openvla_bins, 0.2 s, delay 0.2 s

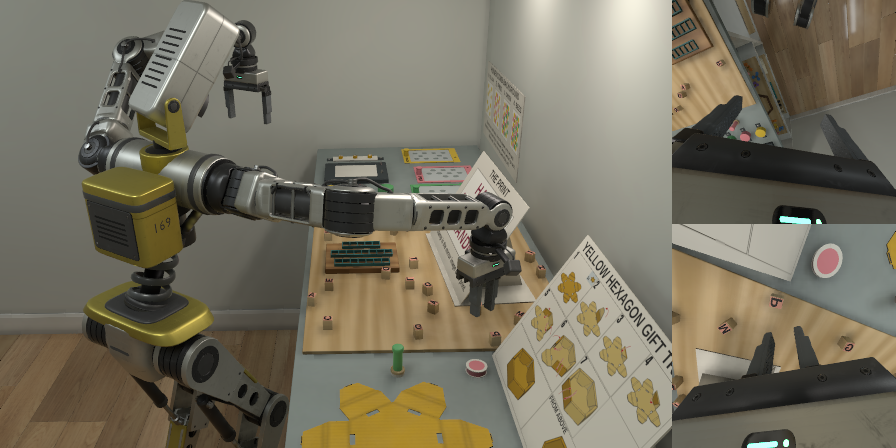R 292 165 1295, 2 90 43, -84 25 -49, 28. L -227 -283 1699, 3 90 43, -84 -21 50, 110. Base. Camera 790, -3 -90 -43

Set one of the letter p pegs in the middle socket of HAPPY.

133 136 126 127 148 138 66 128 128 128 128 128 128 255 128 128 128
